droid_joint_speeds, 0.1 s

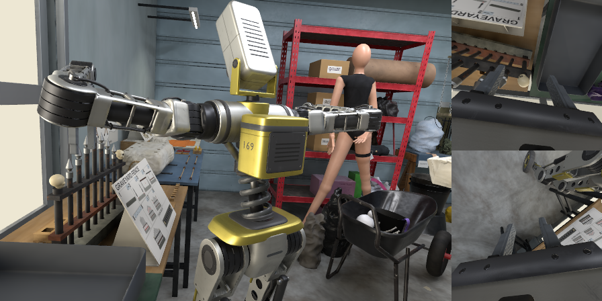R joints 77 114 -71 117 -64 93 151, 234 -435 330, -3 32 -95, -55 78 28, 45. L joints 72 111 -53 123 106 -103 -110, 240 447 382, 0 0 -100, -81 59 0, 80. Torso joints 467. Base. Camera -650 554 541, 82 -55 -17, -55 -83 7

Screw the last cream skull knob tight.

[0.00, -0.01, 0.01, -0.01, 0.00, 0.01, 0.00, 0.59, 0.06, 0.12, 0.10, 0.46, 0.22, 0.03, 0.37, 0.27, -0.002, 0.000, 0.000, 0.00]
